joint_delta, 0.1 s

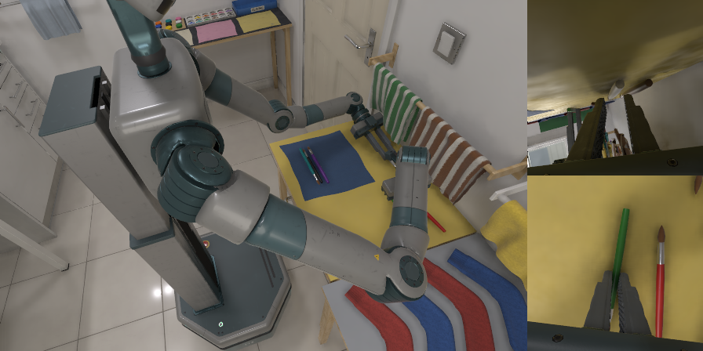R joints 54 32 -68 91 53 -88 -32, 650 -188 774, 14 -1 -99, 99 -8 14, 10. L joints 39 -1 9 46 64 -83 79, 746 30 783, 17 -92 -35, 98 14 12, 26. Torso joints 736. Base. Camera 132 -585 1641, 12 63 -77, 95 -30 -9

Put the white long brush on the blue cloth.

R500500500500500500500499 L502500500492500503494500 B500500500
